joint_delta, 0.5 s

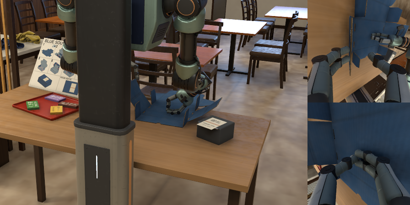R joints 14 -5 63 37 -78 78, 487 -35 16, 3 66 -75, 10 -74 -66, 0, tips 0 -10 143, 12 0 145, -12 -3 143. L joints 13 12 91 49 -102 103, 481 171 151, -2 -59 -80, 8 -80 59, 40, tips 0 29 145, 12 -28 147, -12 -27 147. Torso joints 840. Base. Camera -1281 -653 715, 88 35 -33, 38 -92 3

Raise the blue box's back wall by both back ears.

R503500486505508492501t500499500i500503501m500509503 L570450484408444513501t500500500i500500500m500499500
